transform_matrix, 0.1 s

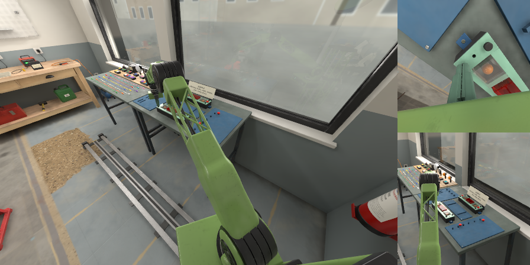R 1081 230 871, 1 0 -100, 10 -100 0, 0. Base. Head -16 42. Camera 19 171 1474, 71 -20 -67, -28 -96 0
matrix: 0.995 0.100 0.006 1.081 0.100 -0.995 0.000 0.230 0.006 0.001 -1.000 0.871; gripper: 0.000
base: 0.000 0.000 0.000
head: -0.279 0.735

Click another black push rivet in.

matrix: 0.995 0.100 -0.002 1.081 0.100 -0.995 -0.001 0.230 -0.002 0.001 -1.000 0.863
